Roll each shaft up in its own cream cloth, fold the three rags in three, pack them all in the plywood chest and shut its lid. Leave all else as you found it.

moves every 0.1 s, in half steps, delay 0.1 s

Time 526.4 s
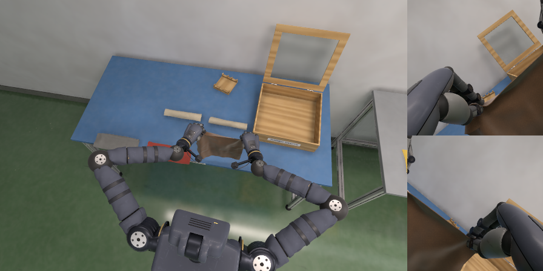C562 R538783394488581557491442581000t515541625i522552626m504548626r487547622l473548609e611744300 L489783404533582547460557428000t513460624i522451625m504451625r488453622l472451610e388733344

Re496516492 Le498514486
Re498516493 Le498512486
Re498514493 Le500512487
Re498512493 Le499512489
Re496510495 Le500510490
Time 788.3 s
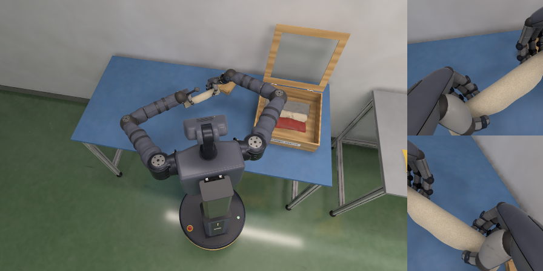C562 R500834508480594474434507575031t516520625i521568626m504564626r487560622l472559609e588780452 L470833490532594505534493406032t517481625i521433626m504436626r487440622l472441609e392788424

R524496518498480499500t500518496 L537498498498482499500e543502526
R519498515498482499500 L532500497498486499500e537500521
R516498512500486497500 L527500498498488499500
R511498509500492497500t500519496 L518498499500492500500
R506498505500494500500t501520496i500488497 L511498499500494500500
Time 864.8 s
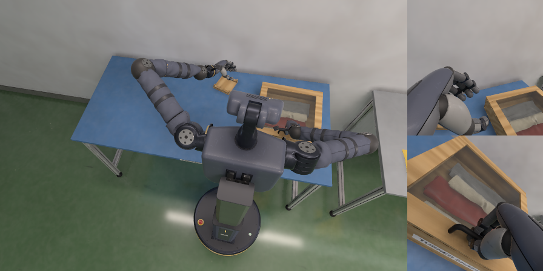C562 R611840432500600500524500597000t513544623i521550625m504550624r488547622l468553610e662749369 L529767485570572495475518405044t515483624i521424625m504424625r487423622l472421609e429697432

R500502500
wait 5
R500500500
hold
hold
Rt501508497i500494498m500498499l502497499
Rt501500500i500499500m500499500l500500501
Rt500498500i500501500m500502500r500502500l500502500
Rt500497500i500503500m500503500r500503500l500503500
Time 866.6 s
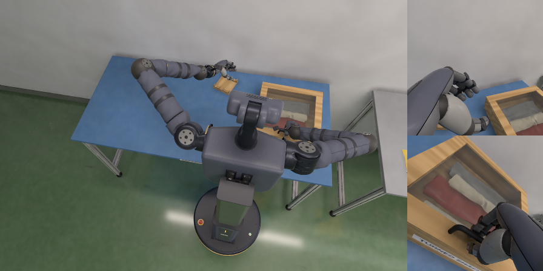C562 R611840433500600500525500597018t514530624i521564625m504562624r487566623l470568610e662749370 L529767485570572495475518405044t515483624i521424625m504424625r487423622l472421609e429697432

Ri500513501m500516501l502513500
Rt501494500
hold
hold
hold
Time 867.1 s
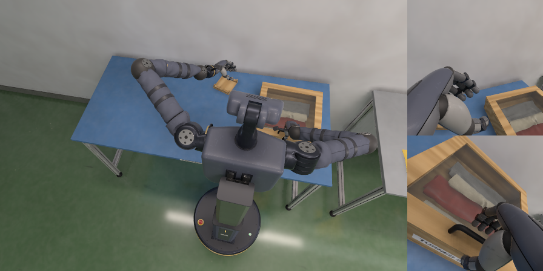C562 R611841433500600500525500597055t515512624i521582626m504582625r487582621l472584609e662749370 L529767485570572495475518405044t515483624i521424625m504424625r487423622l472421609e429697432

hold
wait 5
R500476500
R500452500
R504442498e510468487
R510444497e511466483
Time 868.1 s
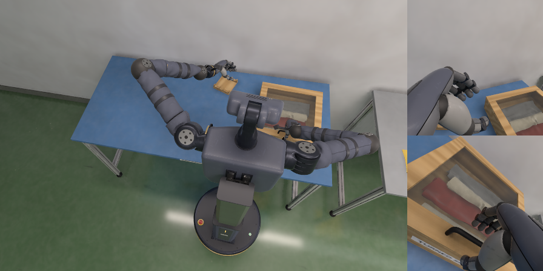C562 R611834433500600500525500597055t515512624i521582626m504582625r487582621l472584609e664745367 L529767485570572495475518405044t515483624i521424625m504424625r487423622l472421609e429697432

R518448499503504500500e512470474
R527452498504506498500
R531454496504506498500
R532454497504506498500
R532454497506506499500
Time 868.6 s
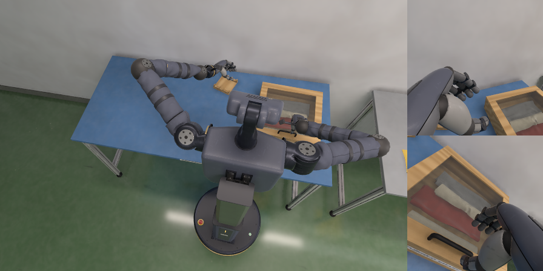C562 R618820432501600503529496596055t515512624i521582626m504582625r487582621l472584609e667738359 L529767485570572495475518405044t515483624i521424625m504424625r487423622l472421609e429697432

R532454497506506499500
R532454497505504496500
R530458498504504498500
R518474499503504500500
hold
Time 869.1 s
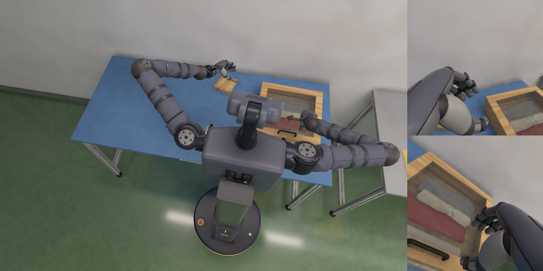C562 R626808432503600508533491594055t515512624i521582626m504582625r487582621l472584609e668734349 L529767485570572495475518405044t515483624i521424625m504424625r487423622l472421609e429697432

hold
hold
hold
hold
hold
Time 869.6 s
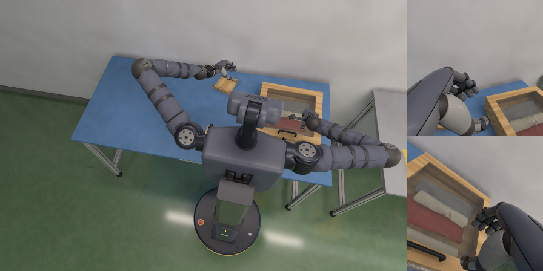C562 R626808432503600508534491594055t515512624i521582626m504582625r487582621l472584609e668734349 L529767485570572495475518405044t515483624i521424625m504424625r487423622l472421609e429697432

hold
hold
hold
hold
hold
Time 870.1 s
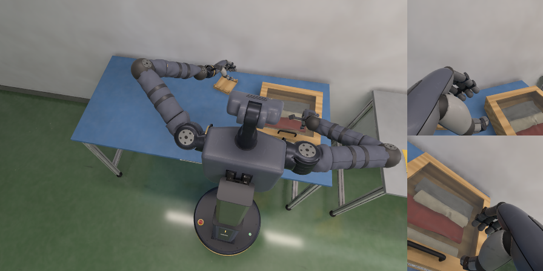C562 R626808432503600508534491594055t515512624i521582626m504582625r487582621l472584609e668734349 L529767485570572495475518405044t515483624i521424625m504424625r487423622l472421609e429697432

hold
hold
hold
hold
hold
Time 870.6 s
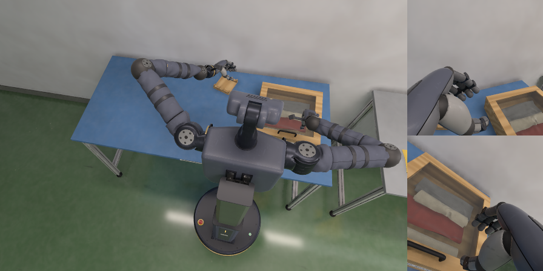C562 R626808432503600508534491594055t515512624i521582626m504582625r487582621l472584609e668734349 L529767485570572495475518405044t515483624i521424625m504424625r487423622l472421609e429697432

done
